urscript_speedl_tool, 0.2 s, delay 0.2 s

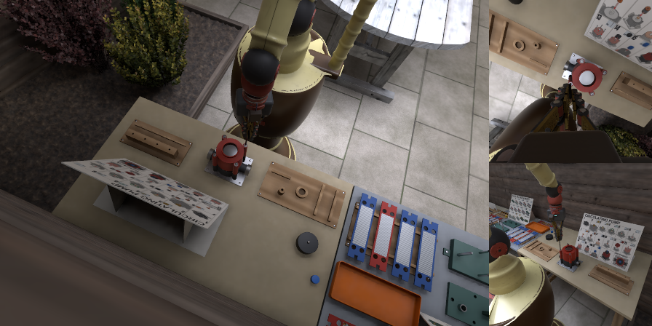R 74 732 444, 0 100 0, -100 0 -8, 4. Base. Camera 1756, 8 91 42, 100 -8 0

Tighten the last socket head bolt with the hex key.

speedl(in_tool([-0.003, 0.010, 0.001, 0.02, 0.00, 2.23]), a=5)
rq_move(255)
set_base([0.000, 0.000, 0.00])
